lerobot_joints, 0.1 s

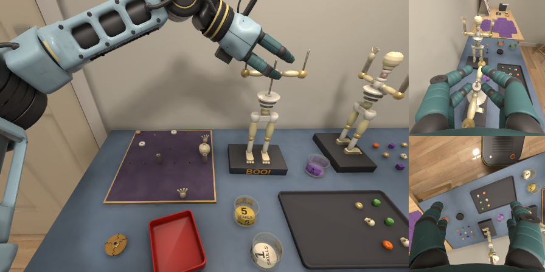R joints 162 46 -125 86 -45 115 125, 381 -281 298, 0 0 -100, 0 100 0, 112, tips 19 -66 131, 19 66 131, -19 66 131, -19 -66 131. L joints 118 41 -90 86 -55 51 -106, 567 27 277, 40 -76 -51, -89 -46 0, 13, tips 19 15 131, 19 -15 131, -19 -15 131, -19 15 131. Torso joints 449. Base. Head 20 37. Camera 135 29 403, 75 27 -61, 34 -94 0
{"right_j1.pos": 162.4, "right_j2.pos": 45.6, "right_j3.pos": -125.4, "right_j4.pos": 85.7, "right_j5.pos": -45.2, "right_j6.pos": 115.4, "right_j7.pos": 124.8, "right_grip.pos": 100, "right_thumb_x.pos": 18.6, "right_thumb_y.pos": -65.9, "right_thumb_z.pos": 131.1, "right_index_x.pos": 18.6, "right_index_y.pos": 65.7, "right_index_z.pos": 131.2, "right_middle_x.pos": -18.6, "right_middle_y.pos": 65.7, "right_middle_z.pos": 131.2, "right_ring_x.pos": -18.6, "right_ring_y.pos": -65.7, "right_ring_z.pos": 131.2, "left_j1.pos": 117.8, "left_j2.pos": 40.6, "left_j3.pos": -90.0, "left_j4.pos": 86.3, "left_j5.pos": -55.0, "left_j6.pos": 51.3, "left_j7.pos": -106.2, "left_grip.pos": 12, "left_thumb_x.pos": 18.6, "left_thumb_y.pos": 14.7, "left_thumb_z.pos": 131.1, "left_index_x.pos": 18.6, "left_index_y.pos": -14.8, "left_index_z.pos": 131.1, "left_middle_x.pos": -18.6, "left_middle_y.pos": -15.2, "left_middle_z.pos": 131.3, "left_ring_x.pos": -18.6, "left_ring_y.pos": 15.1, "left_ring_z.pos": 130.8, "t1.pos": 449.3, "forward.pos": 0.0, "left.pos": 0.0, "turn_left.pos": 0.0, "pan.pos": 19.8, "tilt.pos": 37.2}

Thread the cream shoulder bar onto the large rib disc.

{"right_j1.pos": 162.4, "right_j2.pos": 45.4, "right_j3.pos": -125.3, "right_j4.pos": 85.3, "right_j5.pos": -45.1, "right_j6.pos": 115.7, "right_j7.pos": 124.7, "right_grip.pos": 100, "right_thumb_x.pos": 18.6, "right_thumb_y.pos": -65.8, "right_thumb_z.pos": 131.2, "right_index_x.pos": 18.6, "right_index_y.pos": 65.7, "right_index_z.pos": 131.2, "right_middle_x.pos": -18.6, "right_middle_y.pos": 65.7, "right_middle_z.pos": 131.2, "right_ring_x.pos": -18.6, "right_ring_y.pos": -65.7, "right_ring_z.pos": 131.2, "left_j1.pos": 116.6, "left_j2.pos": 42.6, "left_j3.pos": -92.8, "left_j4.pos": 90.2, "left_j5.pos": -55.4, "left_j6.pos": 47.2, "left_j7.pos": -106.8, "left_grip.pos": 12, "left_thumb_x.pos": 18.6, "left_thumb_y.pos": 14.8, "left_thumb_z.pos": 131.6, "left_index_x.pos": 18.6, "left_index_y.pos": -14.8, "left_index_z.pos": 131.2, "left_middle_x.pos": -18.6, "left_middle_y.pos": -6.2, "left_middle_z.pos": 127.3, "left_ring_x.pos": -18.6, "left_ring_y.pos": 6.1, "left_ring_z.pos": 127.4, "t1.pos": 447.5, "forward.pos": 0.0, "left.pos": -0.1, "turn_left.pos": 0.0, "pan.pos": 19.8, "tilt.pos": 37.2}
